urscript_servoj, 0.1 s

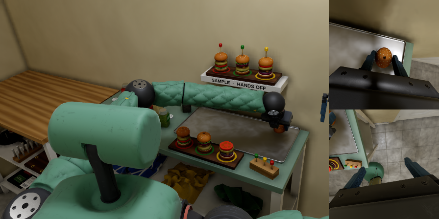R joints 144 87 -118 115 -77 112 -136, 547 -595 237, 0 0 -100, -26 -97 0, 110. L joints 101 -12 -103 74 -107 64 -109, 796 -438 46, 51 -22 -84, -39 -92 0, 47. Torso joints 532. Camera -365 -278 817, 83 24 -49, 21 -97 -12
servoj([2.5123, 1.5234, -2.0665, 2.0033, -1.3452, 1.9491, -2.3721]) # right
rq_move(0) # right
servoj([1.7666, -0.2033, -1.7958, 1.2883, -1.8732, 1.1155, -1.9054]) # left
rq_move(146) # left
set_torso([0.532])

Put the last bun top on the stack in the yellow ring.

servoj([2.5120, 1.5235, -2.0669, 2.0025, -1.3457, 1.9488, -2.3730]) # right
servoj([1.8052, -0.1252, -1.7896, 1.4443, -1.8790, 1.1447, -1.8362]) # left
rq_move(155) # left
